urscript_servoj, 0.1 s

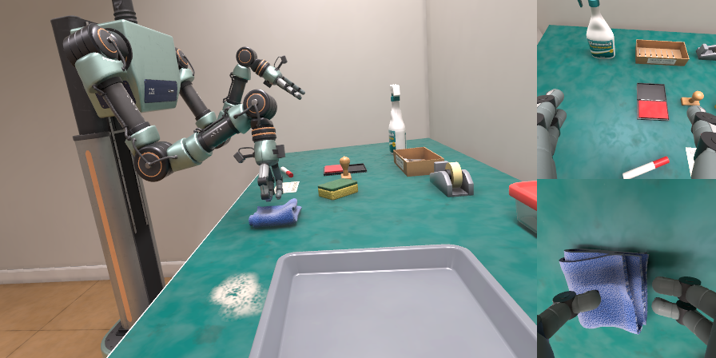R joints 15 -1 100 -15 -113 -93, 489 -284 39, 2 -22 -97, 5 97 -22, 48, tips 0 -33 129, 12 32 131, -12 32 130. L joints 19 0 135 0 -107 90, 542 238 282, 74 0 -67, 0 -100 0, 126, tips 0 75 145, 12 -74 147, -12 -74 147. Torso joints 632. Camera 647 -1089 282, -19 96 -22, 98 16 -13
servoj([0.2677, -0.0199, 1.7474, -0.2679, -1.9767, -1.6301]) # right
rq_move(158) # right
set_thumb([0.000, -0.033, 0.129]) # right
set_index([0.012, 0.032, 0.131]) # right
set_middle([-0.012, 0.032, 0.130]) # right
servoj([0.3329, -0.0009, 2.3648, -0.0047, -1.8617, 1.5685]) # left
rq_move(0) # left
set_thumb([0.000, 0.075, 0.145]) # left
set_index([0.012, -0.074, 0.147]) # left
set_middle([-0.012, -0.074, 0.147]) # left
set_torso([0.632])

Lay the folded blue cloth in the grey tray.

servoj([0.2528, -0.0107, 1.7130, -0.2524, -1.9418, -1.6269]) # right
set_index([0.012, 0.032, 0.130]) # right
servoj([0.3331, -0.0024, 2.3648, -0.0064, -1.8618, 1.5669]) # left
